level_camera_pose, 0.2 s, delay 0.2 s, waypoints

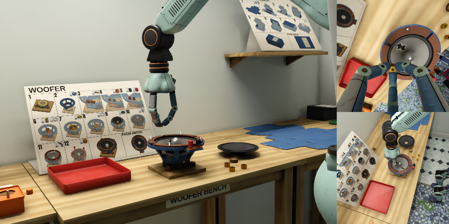R -30 170 1037, -1 100 1, 56 1 -83, 11, tips 0 -13 147, 11 7 146, -12 7 147. Base. Camera 321, 0 14 99, 100 3 0
R493543509499600501556501417011t500500500i500500500m500500500 B500500500

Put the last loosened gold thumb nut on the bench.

R520542510500600500506500400000t500508496i489495494m512493493
